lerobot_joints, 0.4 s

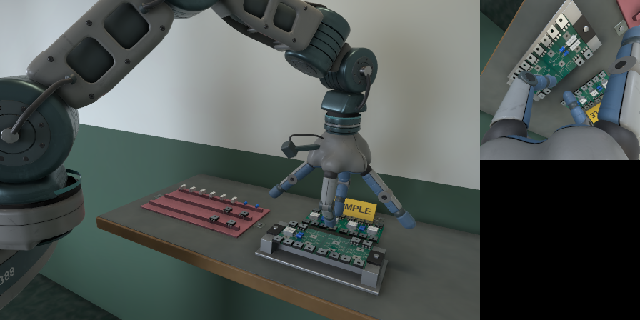R joints 5 -23 39 80 -4 57 -34, 672 146 81, 4 6 -100, 56 83 7, 25, tips 0 -22 157, 124 0 138, 0 22 158, -124 0 138. Torso joints 558. Base. Camera 455 -417 341, 6 96 -27, 100 -6 3
{"j1.pos": 5.0, "j2.pos": -22.8, "j3.pos": 38.9, "j4.pos": 80.5, "j5.pos": -4.3, "j6.pos": 57.2, "j7.pos": -34.4, "grip.pos": 15, "thumb_x.pos": 0.0, "thumb_y.pos": -22.1, "thumb_z.pos": 157.3, "index_x.pos": 123.8, "index_y.pos": 0.0, "index_z.pos": 138.3, "middle_x.pos": 0.0, "middle_y.pos": 21.6, "middle_z.pos": 157.5, "ring_x.pos": -123.9, "ring_y.pos": 0.0, "ring_z.pos": 138.3, "t1.pos": 558.0, "forward.pos": 0.0, "left.pos": 0.0, "turn_left.pos": 0.0}

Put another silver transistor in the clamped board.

{"j1.pos": 1.8, "j2.pos": -30.9, "j3.pos": 28.1, "j4.pos": 97.9, "j5.pos": -2.7, "j6.pos": 50.4, "j7.pos": -24.7, "grip.pos": 17, "thumb_x.pos": 0.0, "thumb_y.pos": -22.9, "thumb_z.pos": 157.3, "index_x.pos": 123.5, "index_y.pos": 0.0, "index_z.pos": 138.9, "middle_x.pos": 0.0, "middle_y.pos": 22.9, "middle_z.pos": 157.5, "ring_x.pos": -123.5, "ring_y.pos": 0.0, "ring_z.pos": 138.9, "t1.pos": 558.0, "forward.pos": 0.3, "left.pos": 0.0, "turn_left.pos": 0.0}
